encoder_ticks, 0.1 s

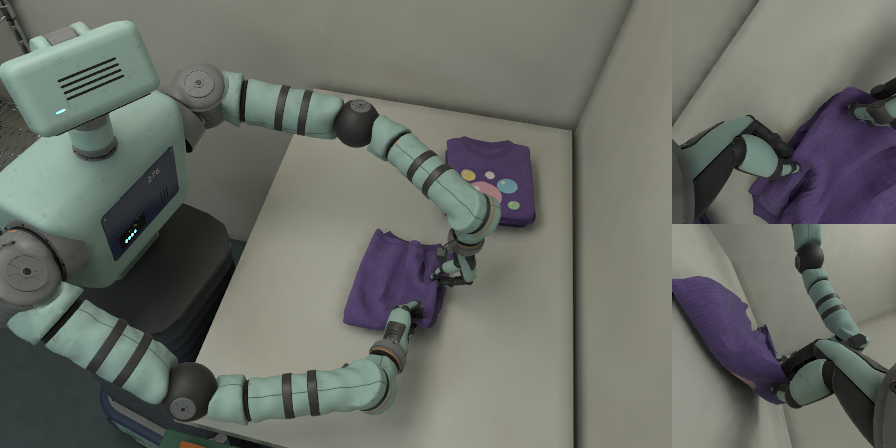R joints 63 9 -28 50 121 -65 -81, 599 106 51, 29 62 -73, -23 78 58, 6, tips 14 33 103, 17 51 104, 4 53 104. L joints 83 41 -66 51 118 -103 62, 607 216 52, -60 -9 -80, -80 -4 60, 0, tips 13 -30 106, 19 -42 106, 4 -41 107. Torso joints 223. Base. Camera 695 -429 1018, -27 55 -79, 90 44 0
2759,2149,1733,2618,3427,1310,1128,6,14,33,103,17,51,104,4,53,104,2988,2518,1301,2626,3386,875,2757,0,13,-30,106,19,-42,106,4,-41,107,223,0,0,2048

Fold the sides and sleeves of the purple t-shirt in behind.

2757,2145,1739,2601,3431,1304,1111,0,14,41,100,17,45,102,4,50,103,2977,2519,1308,2636,3359,911,2744,0,14,-47,100,17,-32,101,4,-35,103,223,0,0,2048
